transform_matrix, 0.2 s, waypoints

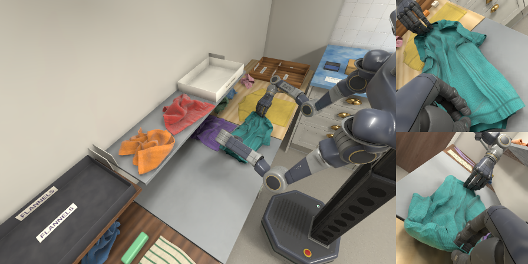R 482 -261 83, 3 31 -95, 9 95 31, 0, tips 17 41 123, 22 56 126, 4 56 125, -13 50 121, -28 52 109. L 513 93 64, 0 0 -100, 11 99 0, 0, tips 15 -44 122, 21 -57 125, 4 -55 124, -13 -52 122, -27 -53 109. Base. Camera 247 786 978, 43 -56 -71, -84 -54 -8
right matrix: -0.995 0.092 0.025 0.482 0.095 0.946 0.311 -0.261 0.005 0.312 -0.950 0.083; gripper: 0.000; thumb: 0.017 0.041 0.123; index: 0.022 0.056 0.126; middle: 0.004 0.056 0.125; ring: -0.013 0.050 0.121; little: -0.028 0.052 0.109
left matrix: -0.994 0.111 -0.002 0.513 0.111 0.994 0.000 0.093 0.002 0.000 -1.000 0.064; gripper: 0.000; thumb: 0.015 -0.044 0.122; index: 0.021 -0.057 0.125; middle: 0.004 -0.055 0.124; ring: -0.013 -0.052 0.122; little: -0.027 -0.053 0.109
base: 0.000 0.000 0.000

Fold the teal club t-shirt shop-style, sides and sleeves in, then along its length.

right matrix: -0.996 0.082 0.026 0.484 0.086 0.948 0.305 -0.260 0.001 0.306 -0.952 0.084; thumb: 0.017 0.054 0.118; index: 0.021 0.046 0.122; middle: 0.004 0.051 0.123; little: -0.027 0.053 0.109
left matrix: -0.996 0.094 -0.003 0.511 0.094 0.996 0.001 0.101 0.003 0.000 -1.000 0.065; thumb: 0.017 -0.052 0.118; index: 0.020 -0.048 0.122; middle: 0.004 -0.054 0.123; ring: -0.013 -0.051 0.122
